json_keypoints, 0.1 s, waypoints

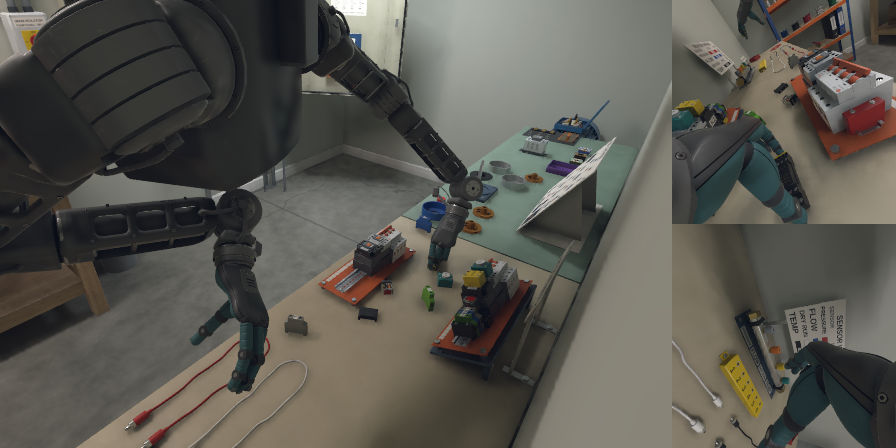R 34 -193 213, -34 -61 -72, 89 -45 -4, 96, tips 15 -12 123, 21 106 124, 4 106 125, -13 107 122. L 361 429 19, -6 1 -100, 29 96 -1, 52, tips 15 4 125, 15 -82 125, 6 -44 70, -10 -41 62. Base. Camera 284 -536 687, -19 84 -51, 97 24 2
{"right": {"points": [74.4, -119.9, 299.4, -18.1, -167.3, 215.9, 85.7, -219.0, 211.0], "thumb": [15.0, -12.1, 123.1], "index": [21.1, 105.7, 124.2], "middle": [4.0, 106.4, 125.3], "ring": [-12.5, 106.7, 121.6]}, "left": {"points": [368.1, 428.1, 138.4, 371.9, 463.2, 18.3, 351.1, 394.7, 19.0], "thumb": [14.6, 3.7, 125.2], "index": [14.9, -82.2, 125.5], "middle": [6.1, -43.6, 70.5], "ring": [-10.2, -40.6, 62.4]}, "base": [0.0, 0.0, 0.000]}

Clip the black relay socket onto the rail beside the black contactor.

{"right": {"points": [74.0, -119.5, 299.6, -17.9, -167.3, 215.8, 86.0, -218.6, 211.2], "thumb": [14.9, -12.0, 123.1], "index": [21.1, 105.6, 124.3], "ring": [-12.6, 106.7, 121.6]}, "left": {"points": [367.1, 427.1, 164.9, 368.8, 455.2, 44.8, 352.3, 400.8, 45.3], "thumb": [16.1, -37.7, 124.4], "index": [19.2, -42.1, 113.5], "middle": [6.1, -43.6, 67.5], "ring": [-10.2, -40.6, 59.4]}, "base": [0.0, -0.5, -0.001]}
